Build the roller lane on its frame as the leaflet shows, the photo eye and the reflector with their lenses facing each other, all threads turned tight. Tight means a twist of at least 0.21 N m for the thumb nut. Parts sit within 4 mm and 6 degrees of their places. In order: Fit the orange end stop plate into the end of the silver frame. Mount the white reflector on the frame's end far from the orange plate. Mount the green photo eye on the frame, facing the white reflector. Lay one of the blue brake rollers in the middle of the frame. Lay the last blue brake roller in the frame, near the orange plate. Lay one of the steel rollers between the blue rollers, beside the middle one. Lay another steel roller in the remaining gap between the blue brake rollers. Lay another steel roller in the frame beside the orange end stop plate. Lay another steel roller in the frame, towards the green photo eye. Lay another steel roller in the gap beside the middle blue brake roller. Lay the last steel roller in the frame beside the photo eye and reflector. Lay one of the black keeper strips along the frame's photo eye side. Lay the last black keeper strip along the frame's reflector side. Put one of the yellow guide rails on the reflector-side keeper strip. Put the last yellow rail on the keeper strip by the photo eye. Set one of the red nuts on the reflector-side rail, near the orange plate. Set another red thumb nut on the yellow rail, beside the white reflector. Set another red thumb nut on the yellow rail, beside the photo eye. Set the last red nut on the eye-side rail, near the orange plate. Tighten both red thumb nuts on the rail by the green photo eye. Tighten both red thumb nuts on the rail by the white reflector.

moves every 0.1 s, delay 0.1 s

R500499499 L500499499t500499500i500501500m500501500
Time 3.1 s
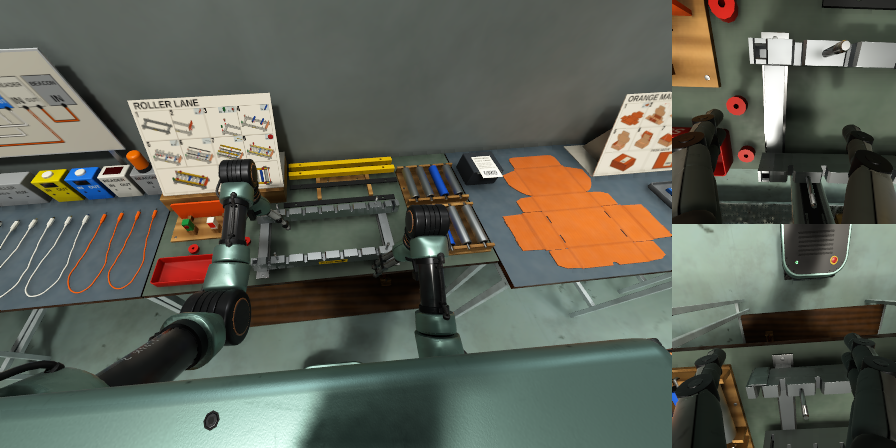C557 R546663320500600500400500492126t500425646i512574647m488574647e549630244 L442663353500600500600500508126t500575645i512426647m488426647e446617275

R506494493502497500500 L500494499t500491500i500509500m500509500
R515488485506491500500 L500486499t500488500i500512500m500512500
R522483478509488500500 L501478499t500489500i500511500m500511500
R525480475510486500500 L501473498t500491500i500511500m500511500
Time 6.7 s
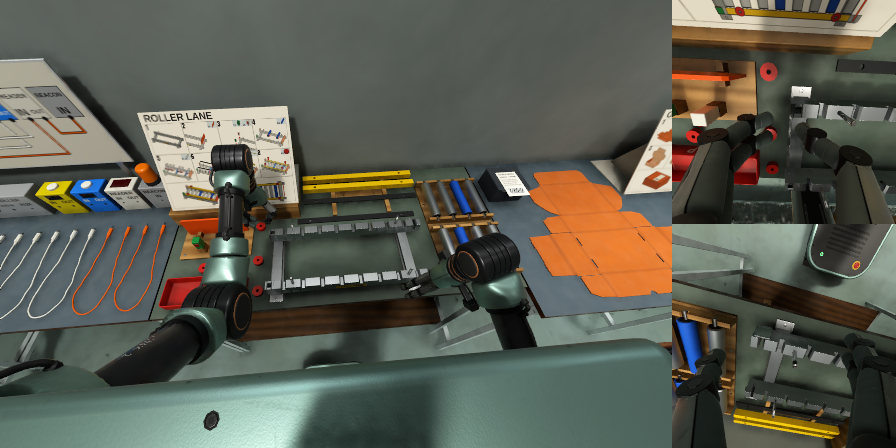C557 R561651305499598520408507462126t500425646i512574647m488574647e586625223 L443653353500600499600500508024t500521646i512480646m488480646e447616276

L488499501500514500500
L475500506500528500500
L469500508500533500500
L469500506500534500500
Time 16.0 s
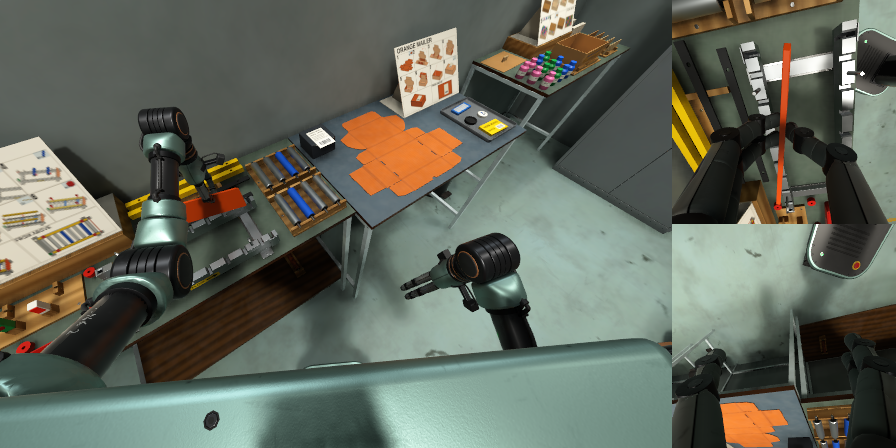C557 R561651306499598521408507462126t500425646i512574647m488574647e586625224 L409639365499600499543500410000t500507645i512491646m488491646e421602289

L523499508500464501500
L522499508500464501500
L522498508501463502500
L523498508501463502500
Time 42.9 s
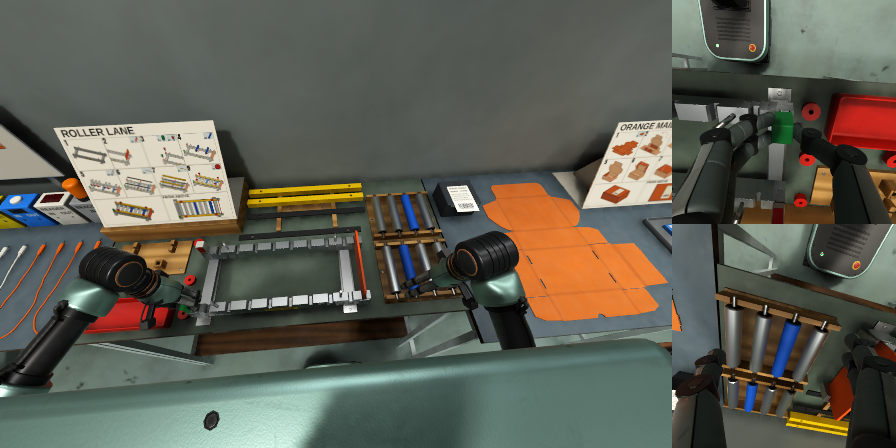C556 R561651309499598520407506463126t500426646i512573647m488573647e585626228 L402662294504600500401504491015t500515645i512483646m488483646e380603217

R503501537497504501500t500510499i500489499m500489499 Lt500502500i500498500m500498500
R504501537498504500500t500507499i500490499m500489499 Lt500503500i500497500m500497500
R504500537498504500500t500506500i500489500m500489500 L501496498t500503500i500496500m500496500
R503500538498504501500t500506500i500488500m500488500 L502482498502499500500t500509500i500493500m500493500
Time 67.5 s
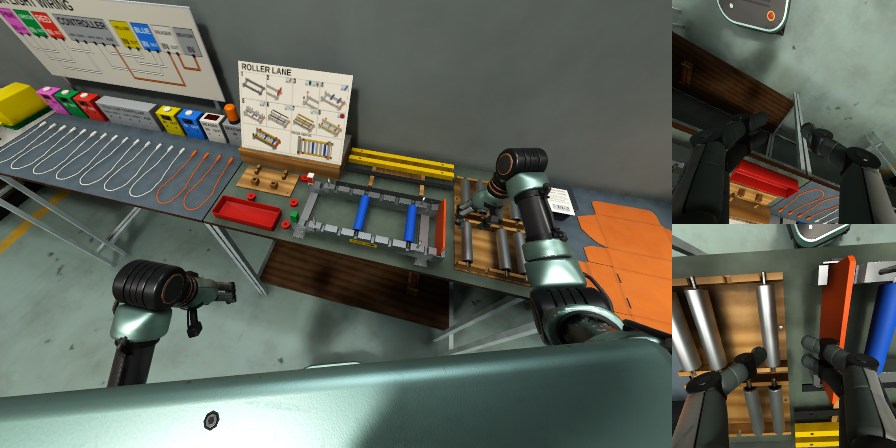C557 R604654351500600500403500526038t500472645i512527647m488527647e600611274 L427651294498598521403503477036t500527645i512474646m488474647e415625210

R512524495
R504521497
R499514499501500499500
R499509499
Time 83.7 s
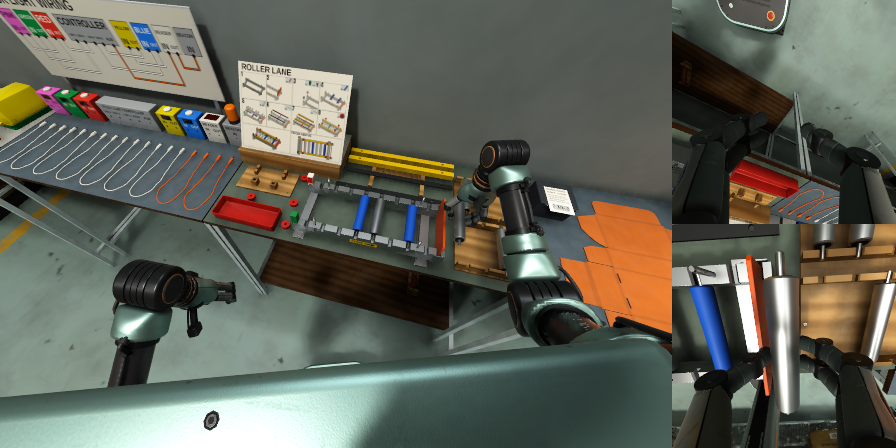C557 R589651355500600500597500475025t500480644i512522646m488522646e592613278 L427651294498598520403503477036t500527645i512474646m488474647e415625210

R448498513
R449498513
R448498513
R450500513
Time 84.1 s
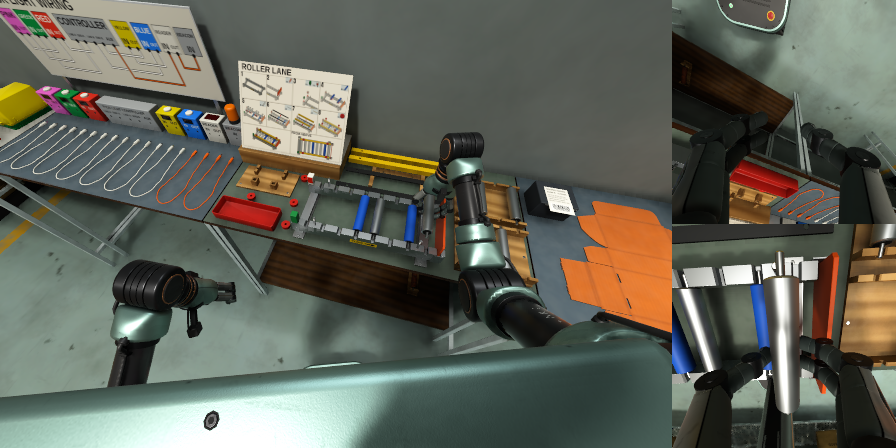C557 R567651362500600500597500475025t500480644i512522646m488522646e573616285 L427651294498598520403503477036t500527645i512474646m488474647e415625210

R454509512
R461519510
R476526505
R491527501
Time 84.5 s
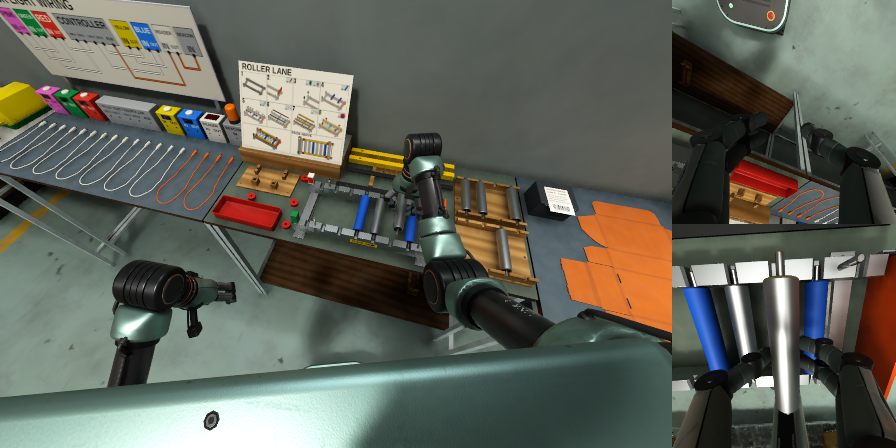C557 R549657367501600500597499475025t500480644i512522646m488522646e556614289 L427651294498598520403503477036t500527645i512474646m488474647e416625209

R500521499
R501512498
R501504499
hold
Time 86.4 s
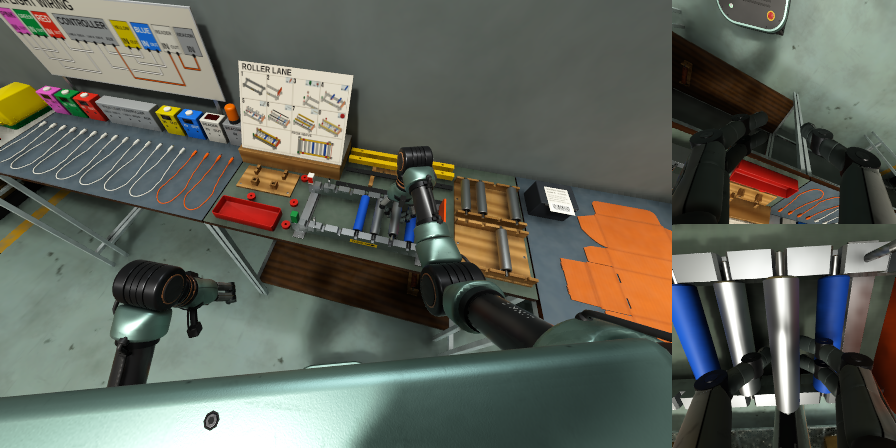C557 R549665367500600500597500475025t500480644i512522646m488522646e555615288 L427651294498598520403503477036t500527645i512474646m488474647e415624209

R500503499
R500504499
R500505499
R500506499
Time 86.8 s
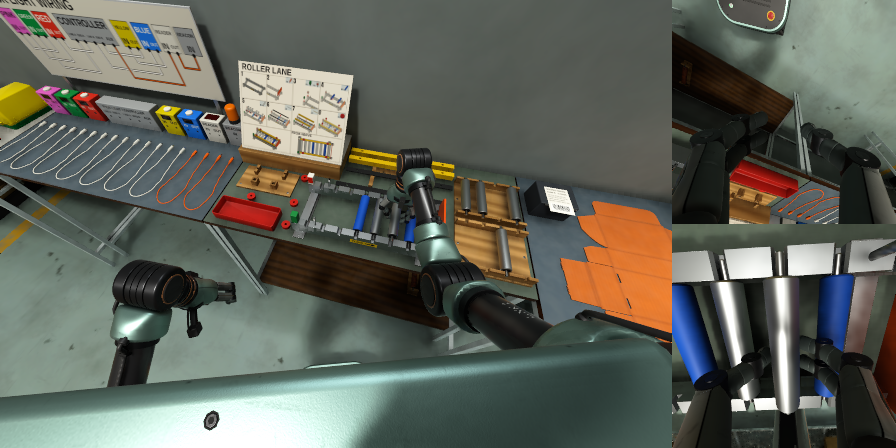C557 R549667367500600500597500475025t500480644i512522646m488522646e555615288 L427651294498598520403503477036t500527645i512474646m488474647e415624209

R500507498
R500508499
R500509499
R500505499
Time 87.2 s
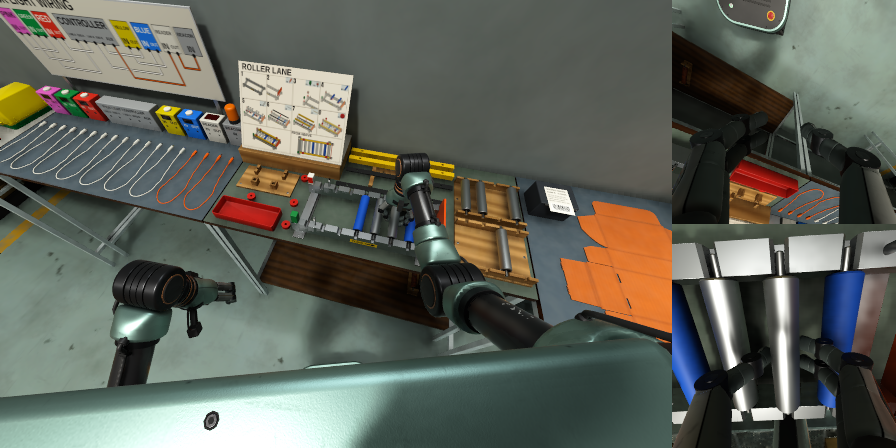C557 R548671367500600500597500475025t500480644i512522646m488522646e555615287 L427651294498598520403503477036t500527645i512474646m488474647e415624210

hold
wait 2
R500500499t500517493i500484495m500485495
R500499499t500500501i500499500m500499500
Rt500499500i500501500m500501500
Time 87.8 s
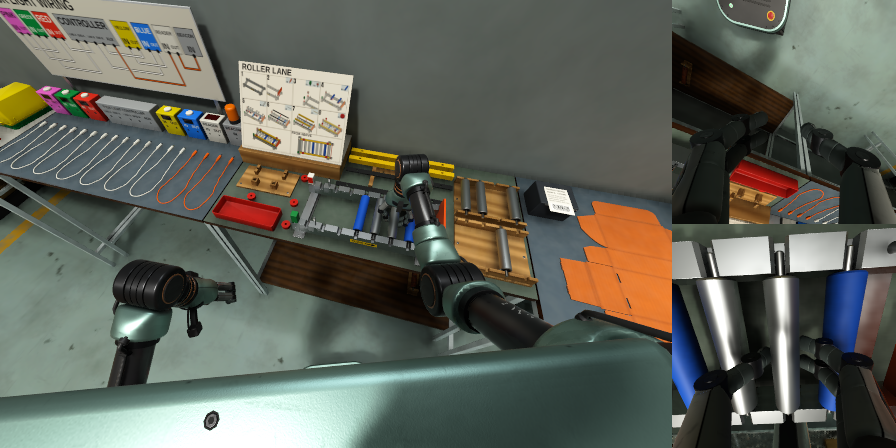C557 R548671367501600500597500475025t500479644i512522646m488522646e555615288 L427651294498598521403503477036t500527645i512474646m488474647e416625210

Rt500498500i500503500m500503500
Rt500497499i500503500m500503500
R501496499i500503500m500503500
R502482498
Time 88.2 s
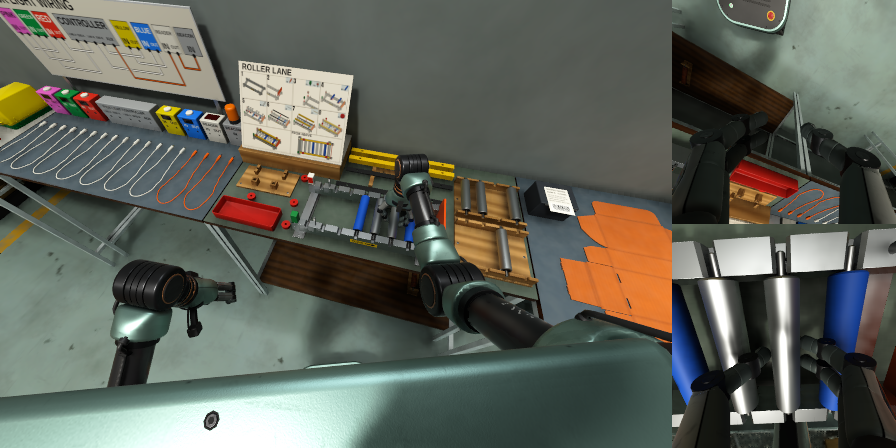C557 R548671367501600500597500475032t500476644i512525647m488525647e555615288 L427651294498598521403503477036t500527645i512474646m488474647e416625210

R505466498
R517460494t500498501
R532465490t500498501
R544477486t500498501
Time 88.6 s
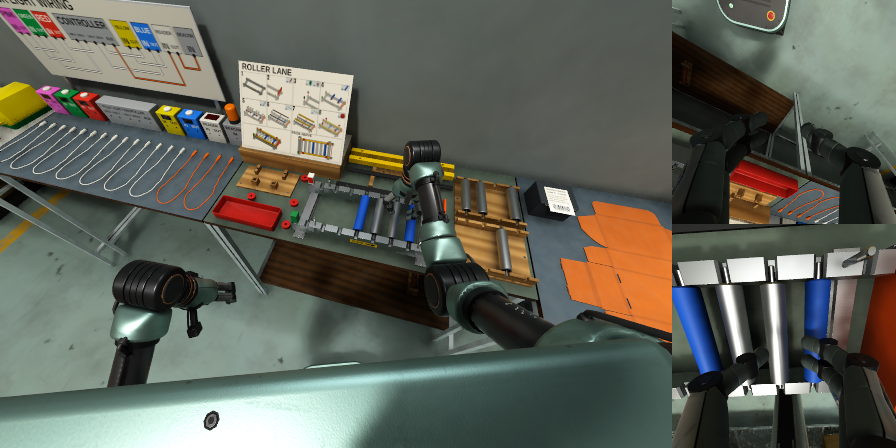C557 R553658366501600501597500475035t500474645i512527647m488527647e557615287 L427651294498598520403503477036t500527645i512474646m488474647e416624210

R551489485t500498501
R554495484
R554498484t500499500
R552499484
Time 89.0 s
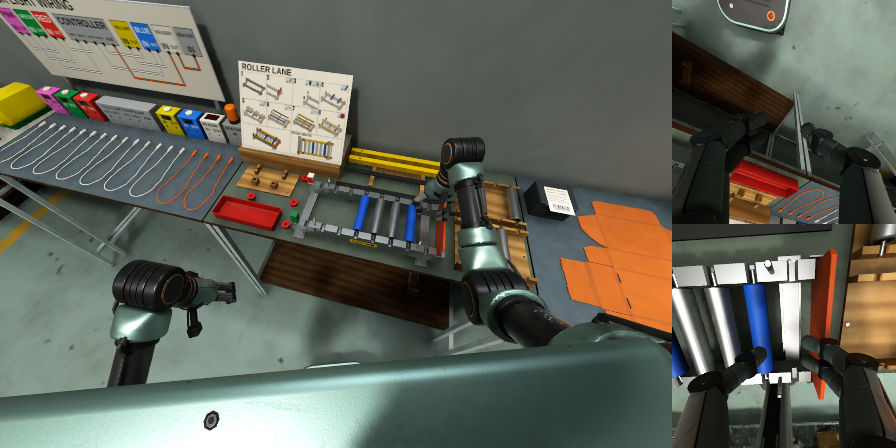C557 R574653360500600501597500475038t500472646i512527647m488527647e574616283 L427651294498598520403503477036t500527645i512474646m488474647e415624210

R553499484
R553499484
R554499483
R553499484
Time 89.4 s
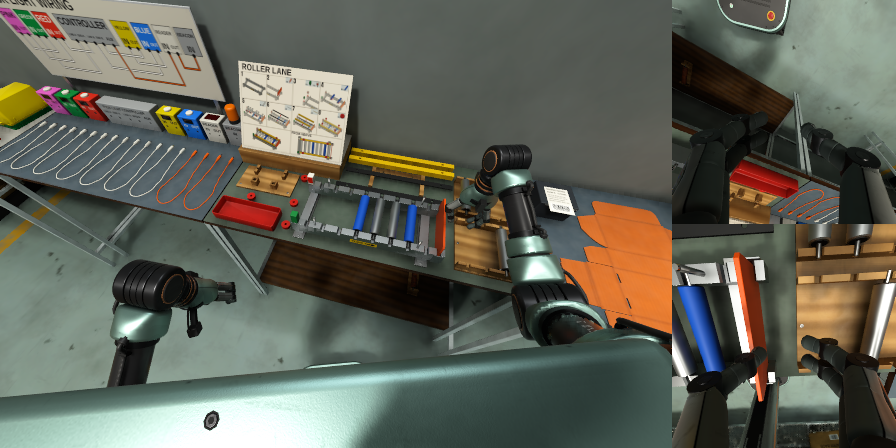C557 R597653353500600500597500475038t500472645i512527647m488527647e594613276 L427651294498598520403503477036t500527645i512474646m488474647e415624210

R552499484
R551499484
R550500484
R548508485500500500500
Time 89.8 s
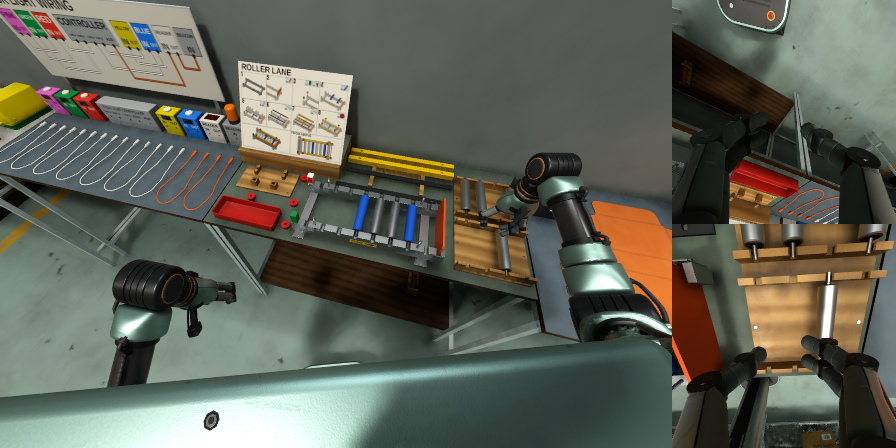C557 R619654347500600500597500475038t500472645i512527647m488527647e610605269 L427651294498598521403503477036t500527645i512474646m488474647e415625210

R541517487
R526525491500500500500
R511529495
R502523498
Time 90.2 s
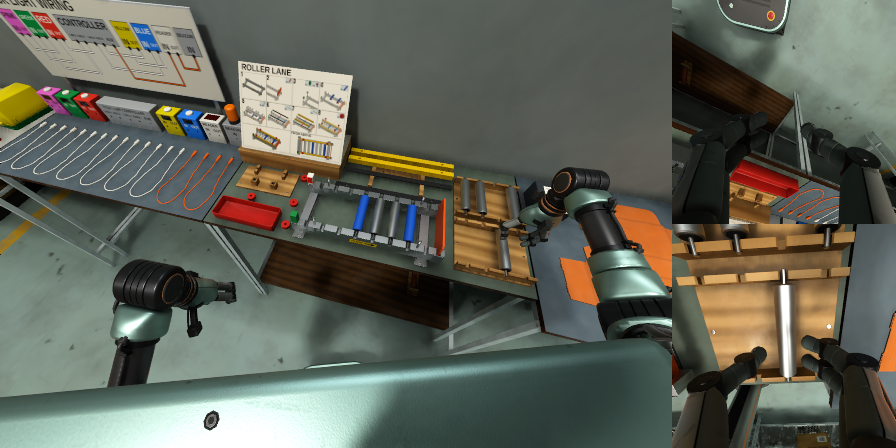C557 R634662343499600500597501475038t500472645i512527647m488527647e616600265 L426651294498598521403503477036t500527645i512474646m488474647e415625210

R499513499
R498504499
hold
hold
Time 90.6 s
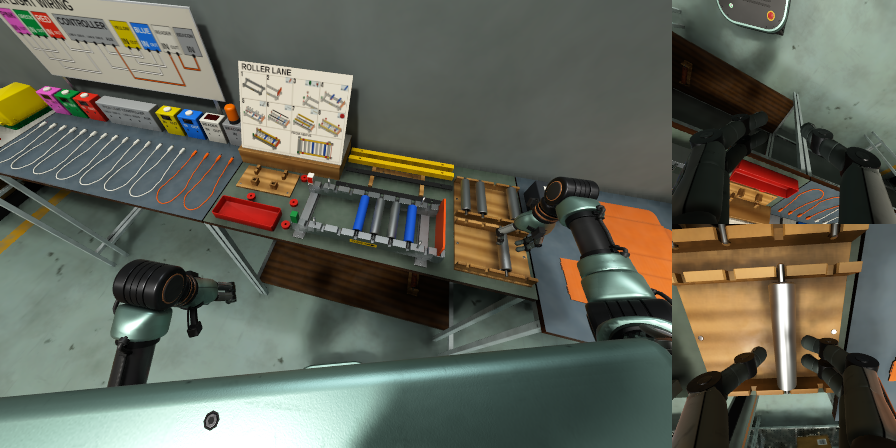C557 R635668342500600500597500475038t500472645i512527647m488527647e614602266 L427651294498598520403503477036t500527645i512474646m488474647e415625210

hold
hold
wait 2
R498498500
hold
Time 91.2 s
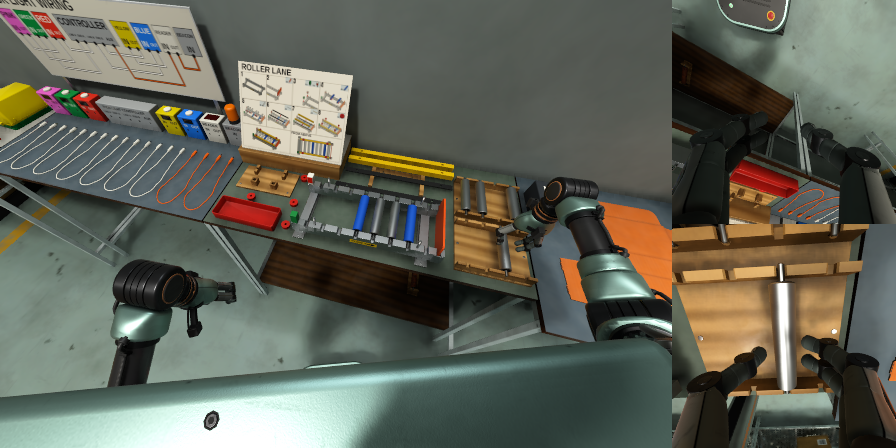C557 R634668342500600500597500475038t500472645i512527647m488527647e614602266 L427651294498598520403503477036t500527645i512474646m488474647e415625210

hold
hold
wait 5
R499507498
R500516497
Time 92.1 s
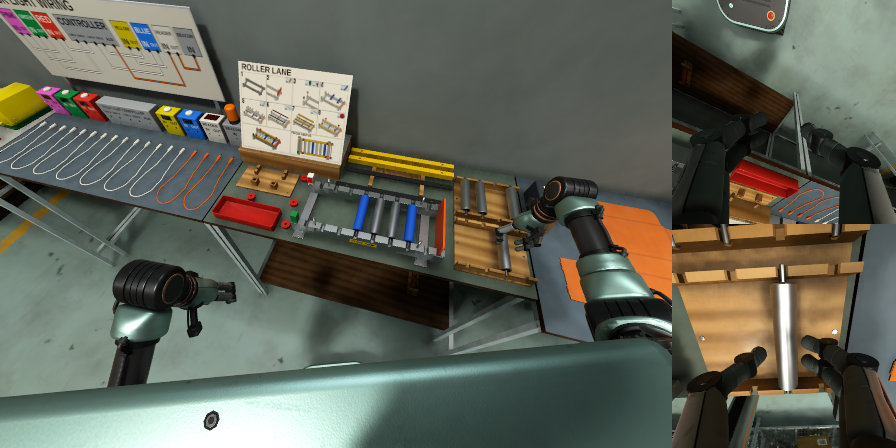C557 R634668343500600500597500475038t500472645i512527647m488527647e614602266 L427651294498598520403503477036t500527645i512474646m488474647e415625210

R500519497
R499516499
R499509499
R499502499
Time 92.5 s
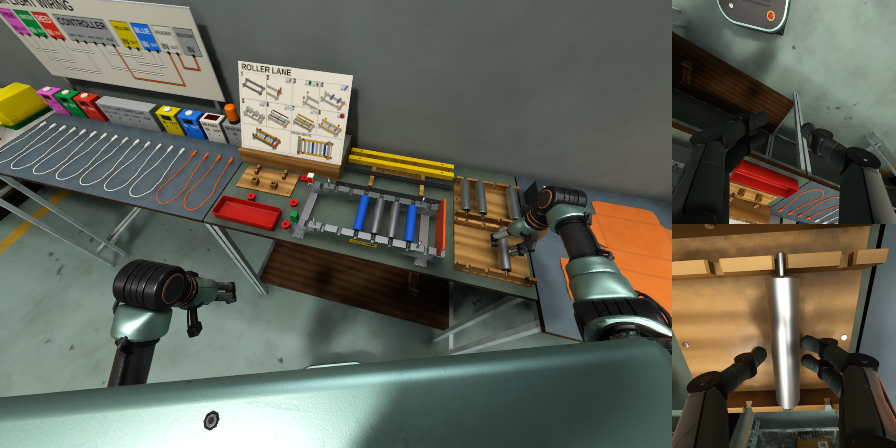C557 R634676342500600500597500475038t500472645i512527647m488527647e611605267 L427651294498598520403503477036t500527645i512474646m488474647e415625210

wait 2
Rt500504500i500495500m500496500
Rt500505500m500495500
Rt500505500i500495500m500495500
Rt500505500i500500499m500495500
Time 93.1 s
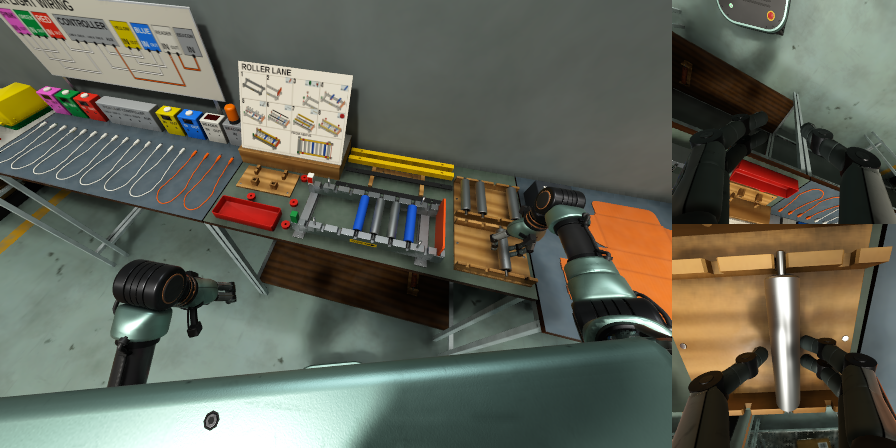C557 R634676342500600500597500475033t500475645i512524647m488525647e611605267 L427651294498598520403503477036t500527645i512474646m488474647e415625210

Rt500502500i500501500m500499500
Rt500512496i500489497m500490497
Rt500525489i500479493m500480492
Rt500534481i500471488m500472487
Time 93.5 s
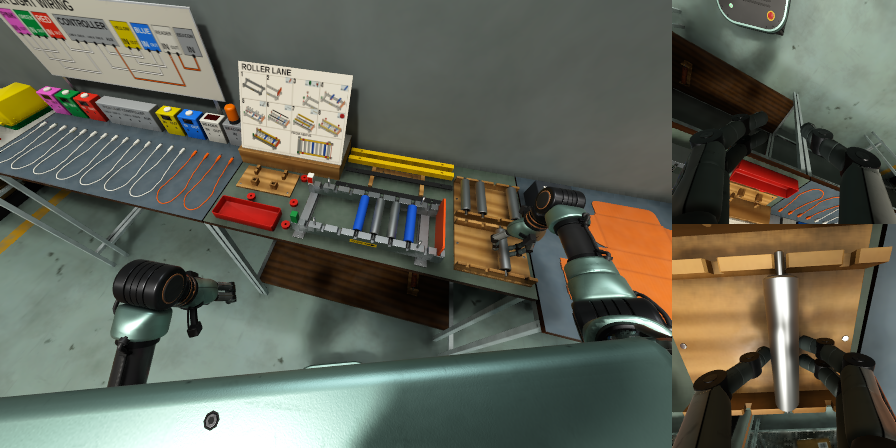C557 R634676342500600500597500475027t500478645i512522646m488522647e611605267 L427651294498598520403503477036t500527645i512474646m488474647e415625210

R499496499t500533482i500473489m500473488
R499485499m500472488
R500473499i500472489
R500463498
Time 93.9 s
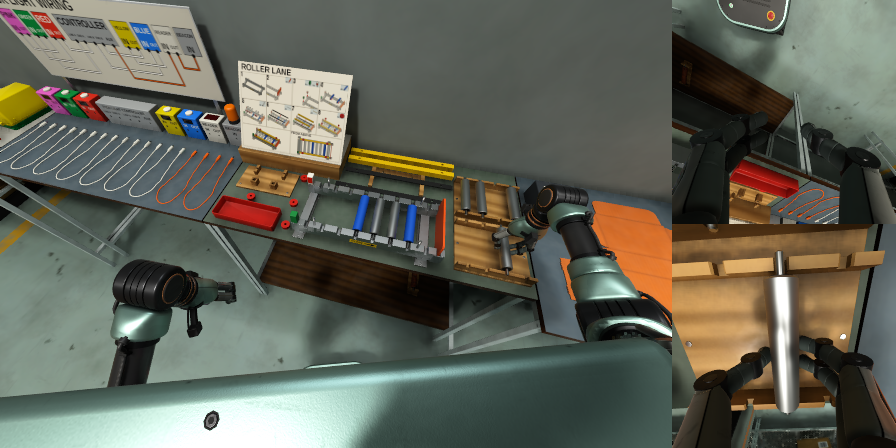C557 R634672342500600500597500475025t500480644i512522646m488522646e612604266 L426651294498598520403503477036t500527645i512474646m488474647e415625210

R499456498
R499454499
R499457499
R499474499
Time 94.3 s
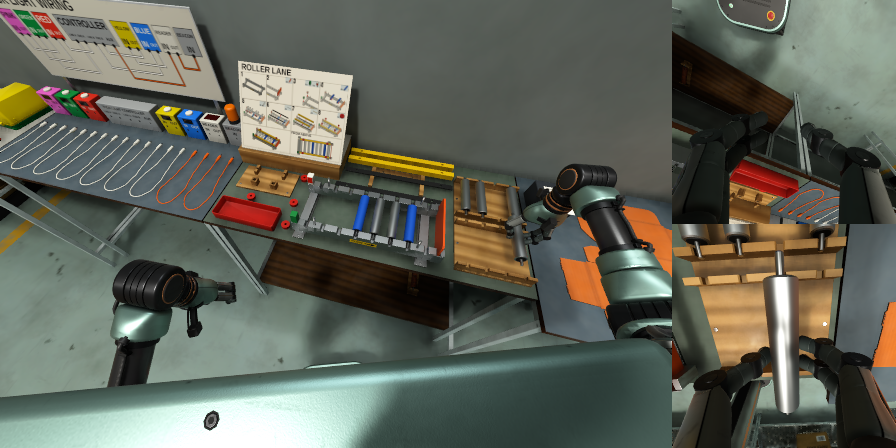C557 R634655342500600500597500475025t500480644i512522646m488522646e618598264 L426651294498598520403503477036t500527645i512474646m488474647e415625210

hold
R499497499
hold
B500500501
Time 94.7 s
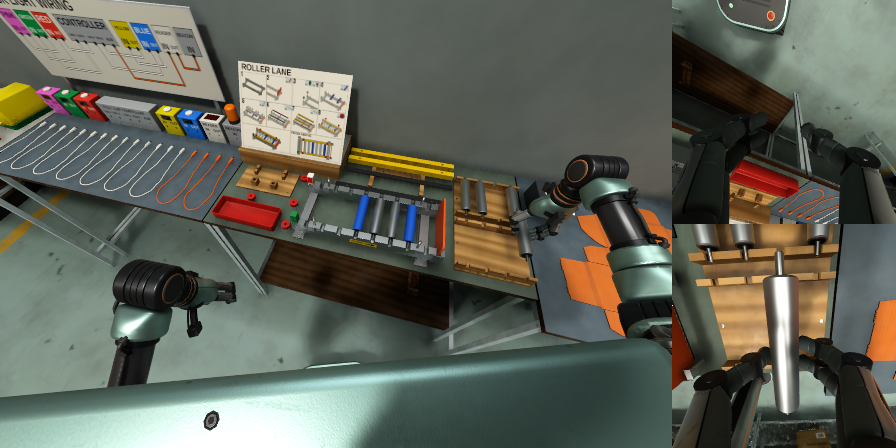C557 R634651342500600500597500475025t500480644i512522646m488522646e620595264 L426651294498598520403503477036t500527645i512474646m488474647e415625210

B500498508
B500493520
B499488535
B499484548
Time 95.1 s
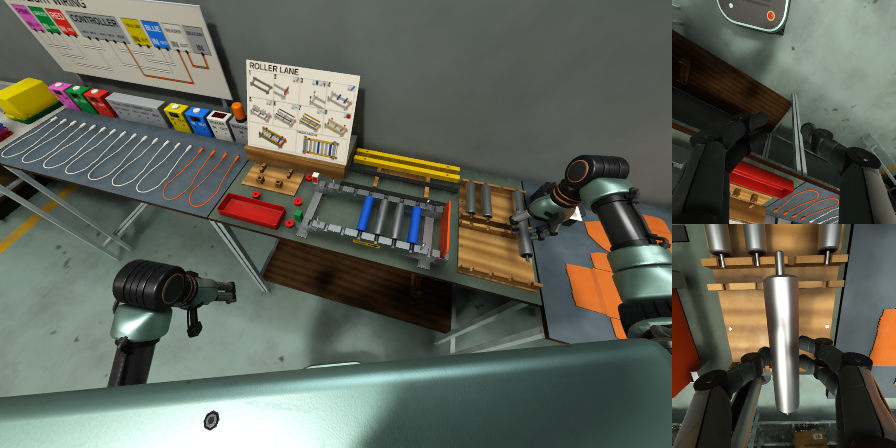C557 R634650342500600500597500475025t500480644i512522646m488522646e621595262 L427651294498598521403503477036t500527645i512474646m488474647e415625211

B500481559
B500479567
B500477572
R499498499 B500477574
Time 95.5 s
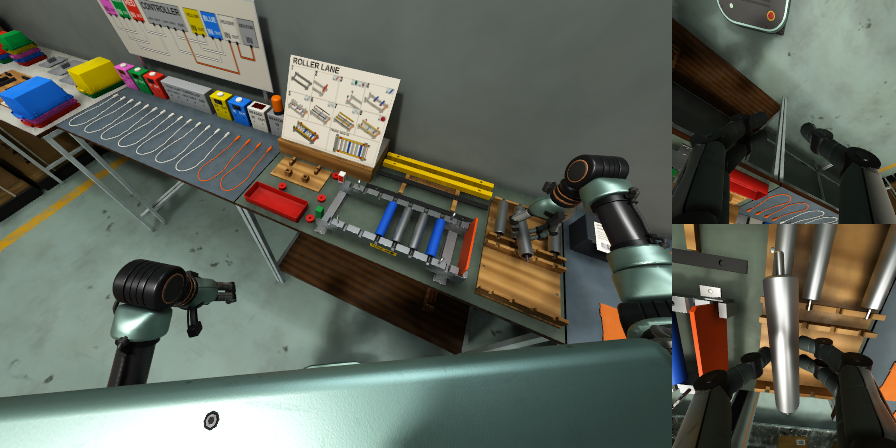C557 R634651342500600500597500475025t500480644i512522646m488522646e620595261 L426651294498598520403503477036t500527645i512474646m488474647e413625212

B500477572
B500479566
B500481558
B500484550
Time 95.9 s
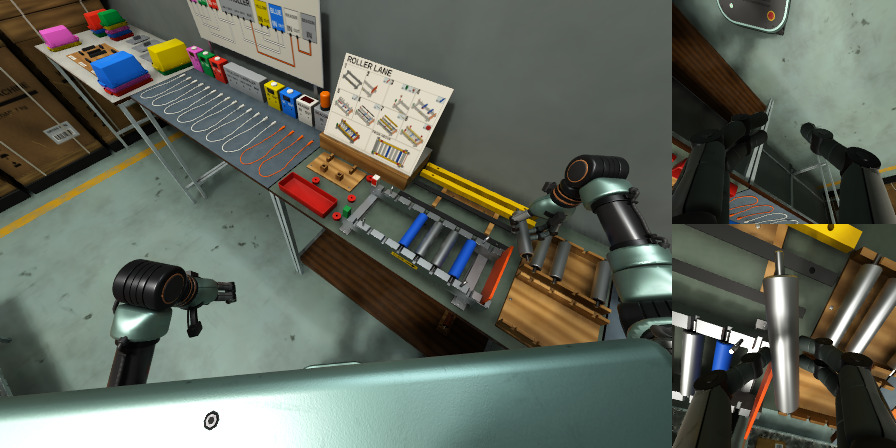C557 R634651342500600500597500475025t500480644i512522646m488522646e620595261 L426651294498598521403503477036t500527645i512474646m488474647e413625212

B500489537
B500494520
hold
hold
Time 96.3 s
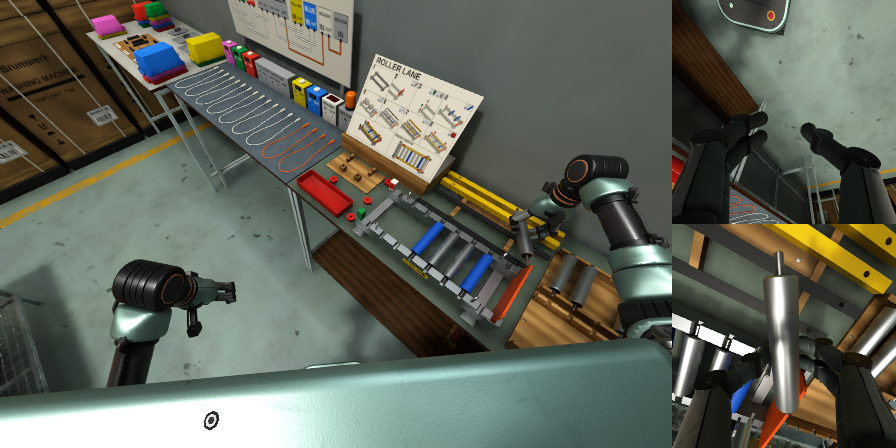C557 R634651342500600500597500475025t500480644i512522646m488522646e620595263 L426651294498598520403503477036t500527645i512474646m488474647e414624210

hold
hold
Rt500532483i500472487
hold
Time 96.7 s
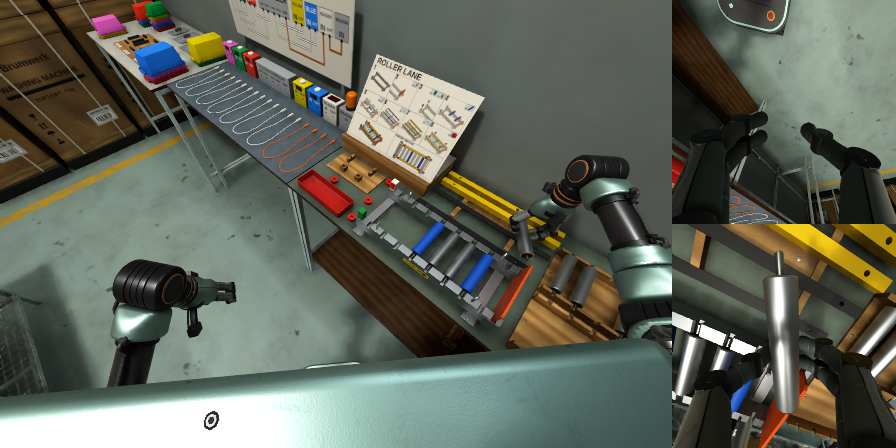C557 R634651342500600500597500475025t500480644i512522646m488522646e621595264 L427651294498598521403503477036t500527645i512474646m488474647e415625210

hold
hold
R488497486498506497500
R478497474495511493500
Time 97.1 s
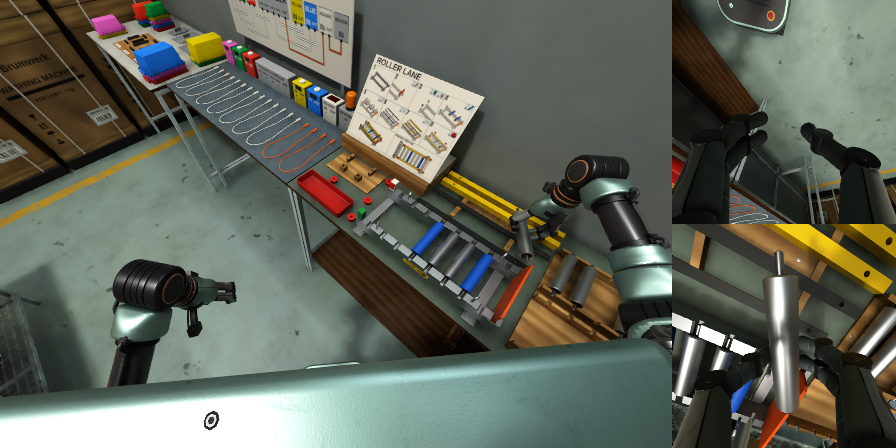C557 R634651342500600500596500474025t500480644i512521646m488522646e621595263 L426651294498598520403503477036t500527645i512474646m488474647e415625210

R473497467494514492500
R473497467494515492500
R473498467494515491500
R472499468495514491500
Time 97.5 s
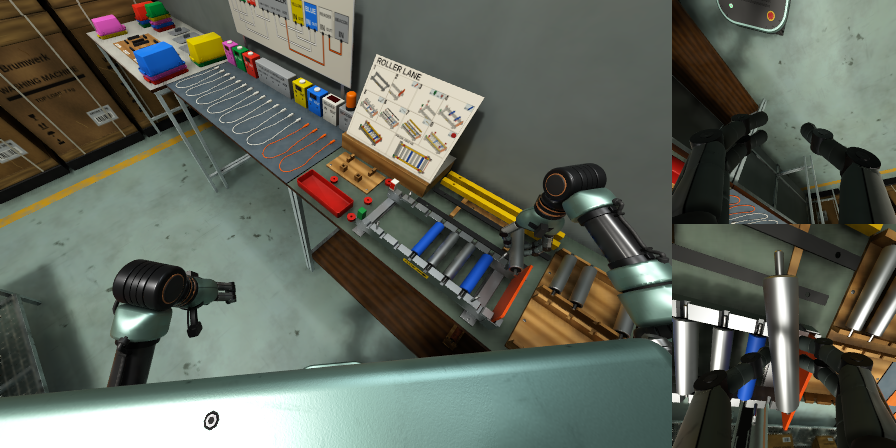C557 R623650329511599490588486455025t500480644i512521646m488521646e623596256 L427651294498598521403503477036t500527645i512474646m488474647e415625210

R473499468496514493500
R474501468498514494500
R479511474498512494500
R486521483498510494500
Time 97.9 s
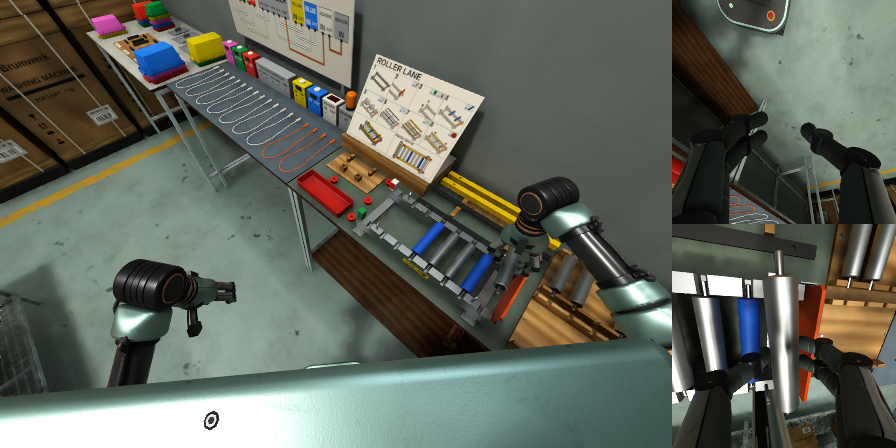C557 R613652315520597483575474440025t500479644i512521646m488521646e623598249 L427651294498598520403503477036t500527645i512474646m488474647e415625210

R493524492498506497500
R497521497
R499515499498500498500
R499509499497500496500
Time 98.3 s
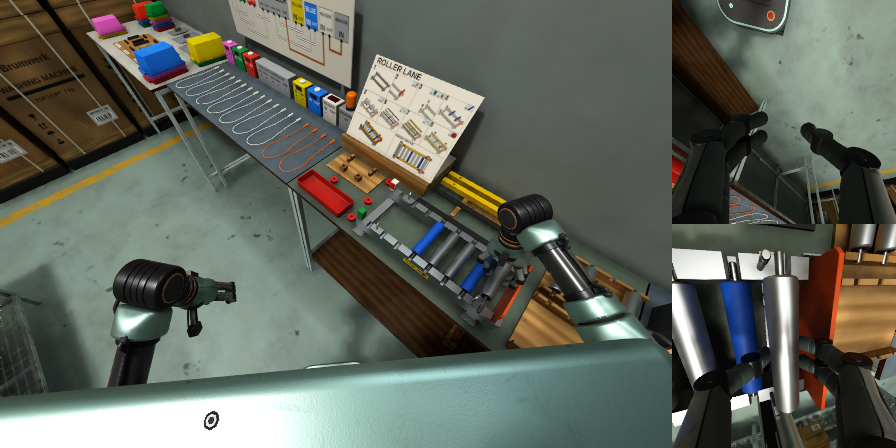C557 R610661312522595479570470435025t500479644i512521646m488521646e614608247 L427651294498598520403503477036t500527645i512474646m488474647e415625210

R499505499
R499504499
hold
hold
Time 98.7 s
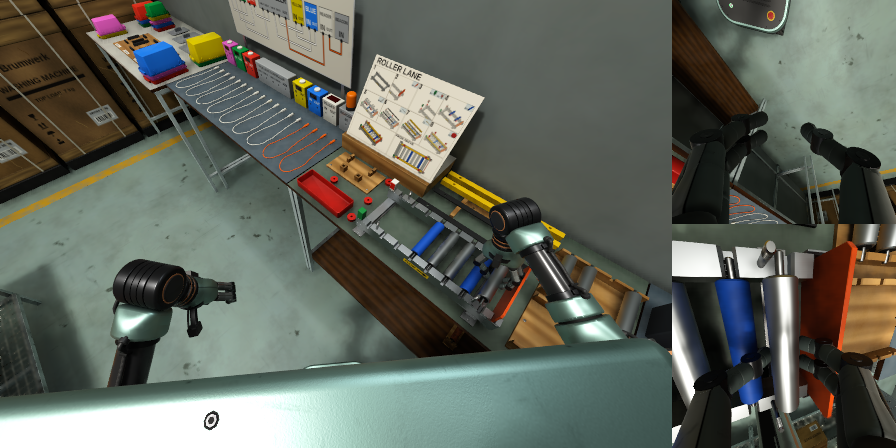C557 R610665312525594477569466436025t500479644i512521646m488521646e609612248 L427651294498598520403503477036t500527645i512474646m488474647e415625210

R500499499
hold
hold
hold
R499498499
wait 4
R501500497
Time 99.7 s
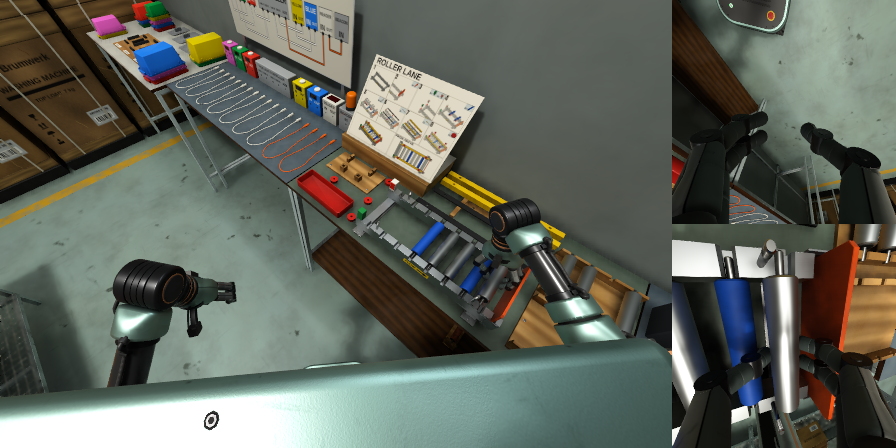C557 R610665313525594477569466436025t500479644i512521646m488521646e609613248 L427651294498598520403503477036t500527645i512474646m488474647e415625210

R503501494500501499500
R505501493501501499500
R505501494501501499500
R503503495
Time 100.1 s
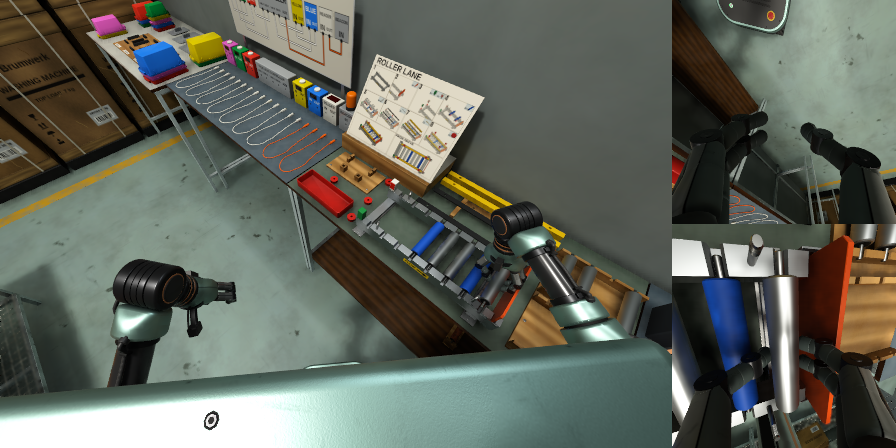C557 R612666311526594477568466435025t500479644i512521646m488521646e611612246 L427651294498598520403503477036t500527645i512474646m488474647e415625210

R500505497t500531484i500471487
R500506498
R500506498
R500504498
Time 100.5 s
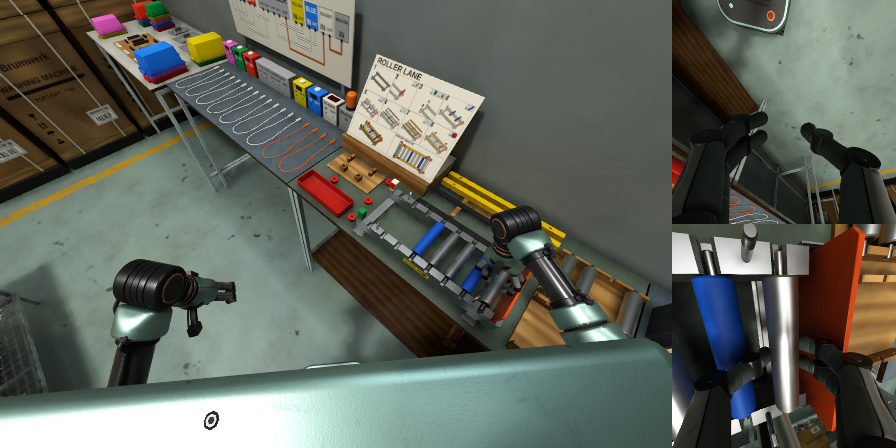C557 R613668310526594477567465434025t500479644i512521646m488521646e611612245 L427651294498598520403503477036t500527645i512474646m488474647e416625210

hold
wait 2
R500500499t500517494i500485495m500486496
R499500499t500499500i500499500m500499500
Rt500498500i500501500m500501500
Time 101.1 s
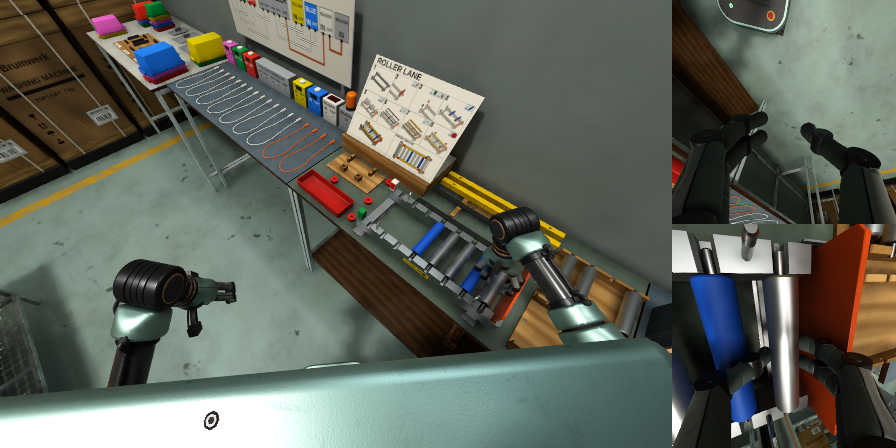C557 R613669310526594477567465434025t500479645i512521646m488521646e610612245 L427651294498598520403503477036t500527645i512474646m488474647e415625210

R499499499t500497500i500503500m500503500
R499499499
R499498499
hold
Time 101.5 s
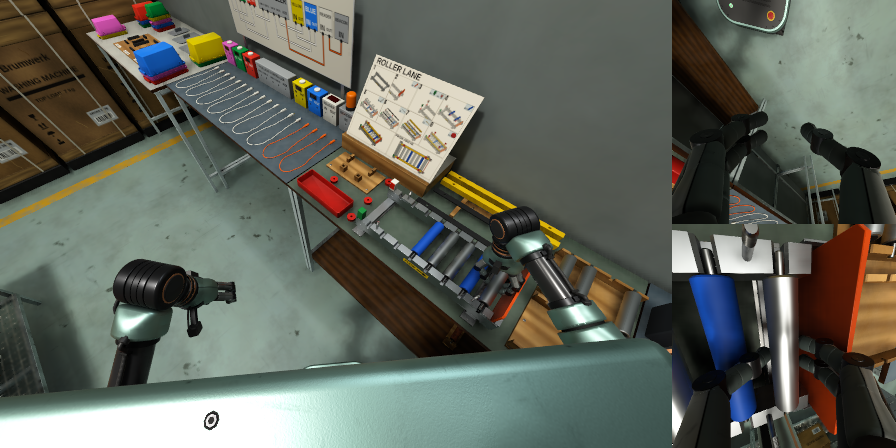C557 R612669310526594477567466434028t500478645i512523647m488523647e610612245 L427651294498598520403503477036t500527645i512474646m488474647e415625210

R500498499t500497500
R500498499
R500495499i500502500m500503500
R500481498t500497500i500503500m500503499
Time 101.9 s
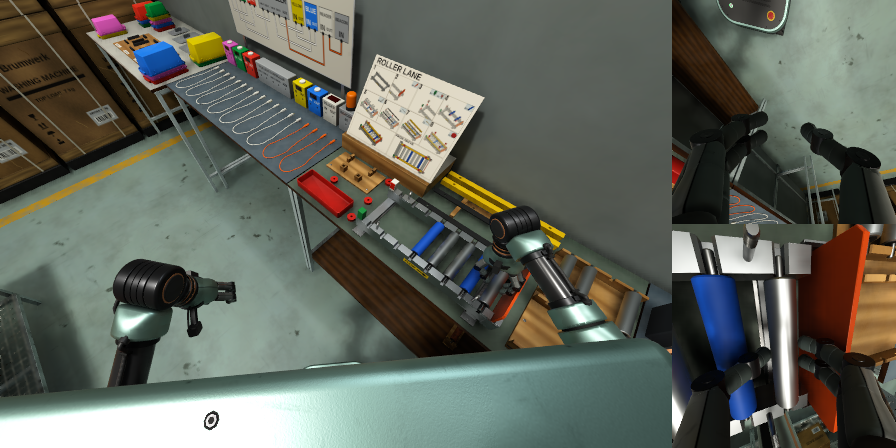C557 R612668310526594477567466434029t500477644i512523646m488523646e610612245 L427651294498598520403503477036t500527645i512474646m488474647e415625210

R502467499t500499500m500503499
R512463500501500501500t500501500
R524467503503500503500t500500501m500501501
R538480505504500505500m500500501
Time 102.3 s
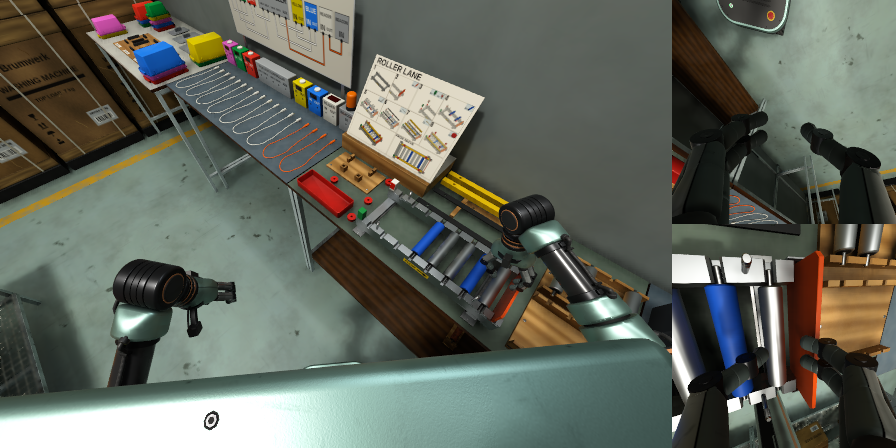C557 R614657311526594478567466434034t500475645i512526646m488526645e618604246 L427651294498598520403503477036t500527645i512474646m488474647e415625210

R547493507504500506500t500499501
R553498509505500507500t500499500
R552498510505500507500
R554497511504501506500
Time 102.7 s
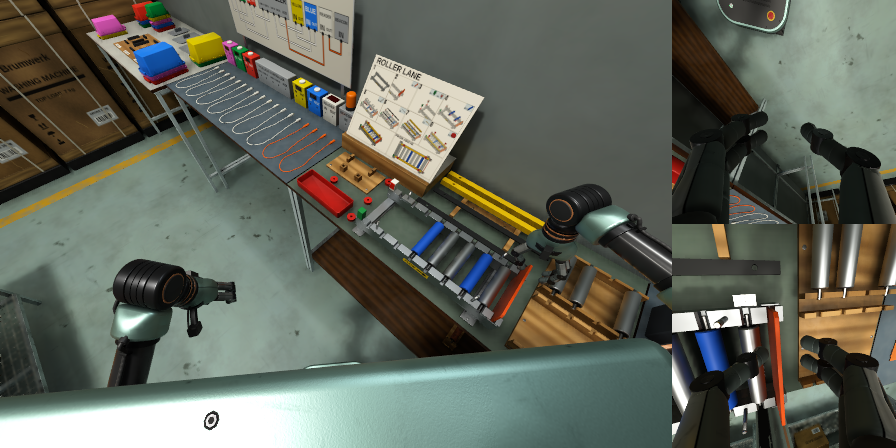C557 R632653314518597483570475433034t500474646i512526646m488526646e633578247 L426651294498598520403503477036t500527645i512474646m488474647e415625210

R552498510503501506500
R551499508505500506500
R550501507508500505500
R548510507509500504500
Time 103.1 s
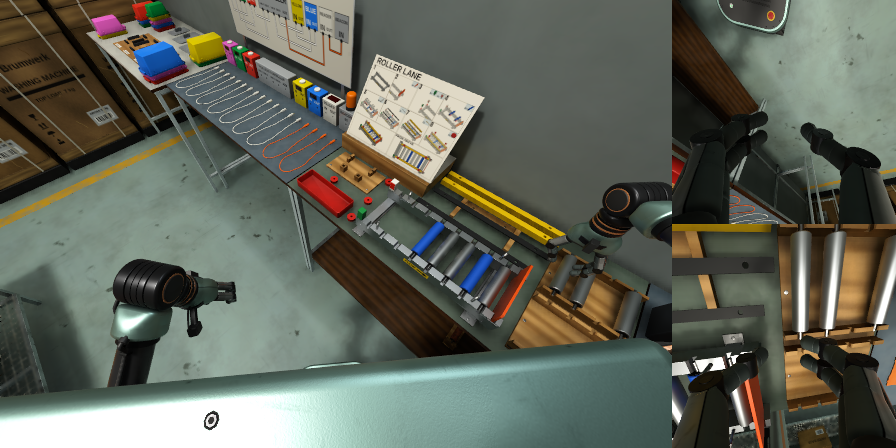C557 R655652319508599489571486431035t500474645i512526646m488526646e634574250 L427651294498598520403503477036t500527645i512474646m488474647e415625210

R538522505507500504500
R521531503504500504500
R507531501502500502500
R500523500
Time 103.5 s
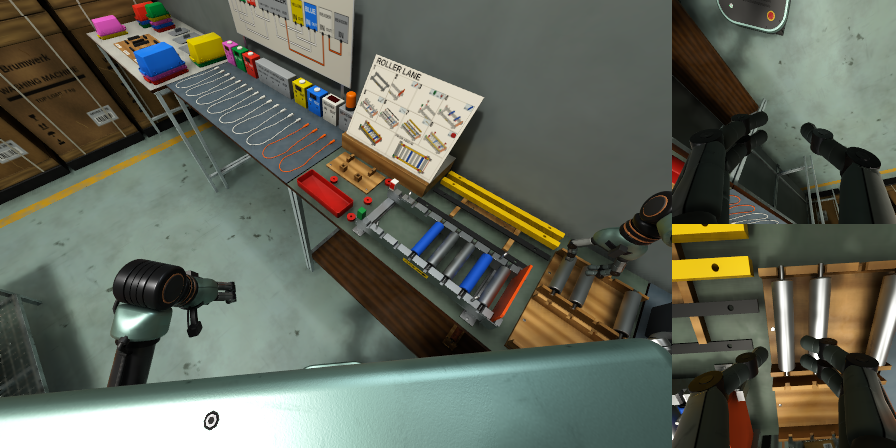C557 R671660322500600499571499430035t500474645i512526646m488526646e629585257 L426651294498598521403503477036t500527645i512474646m488474647e415625210

R498513499501499499500
R498505499
R499501498500500500500
hold
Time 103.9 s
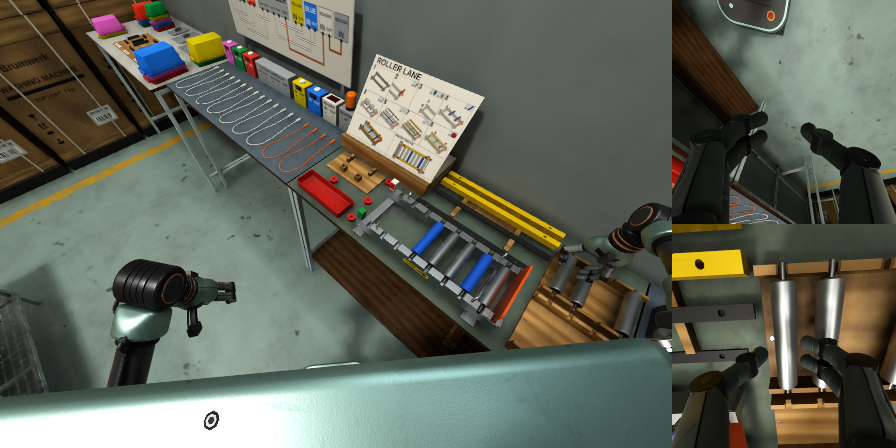C557 R672668322500600500572500430035t500474645i512526646m488526646e626589259 L426651294498598520403503477036t500527645i512474646m488474647e415625210

hold
hold
hold
hold
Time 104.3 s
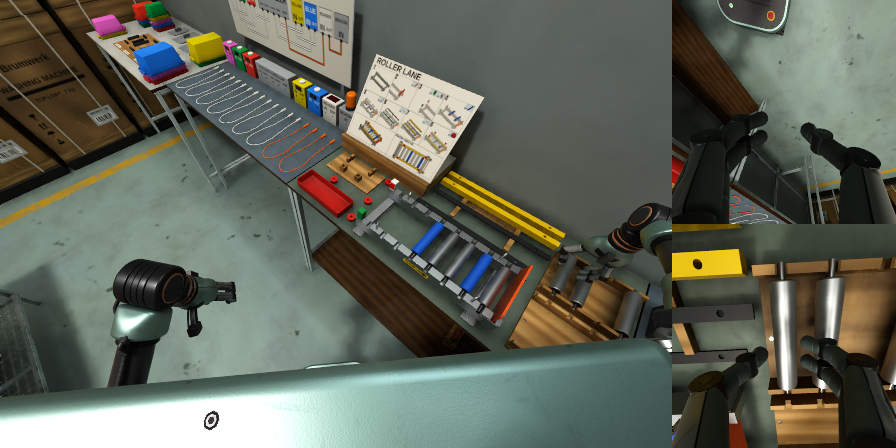C557 R672668322500600500572500430035t500474645i512526646m488526646e626589260 L426651294498598520403503477036t500527645i512474646m488474647e415625210

hold
hold
R499507499t500498500i500501500m500501500
R500515499
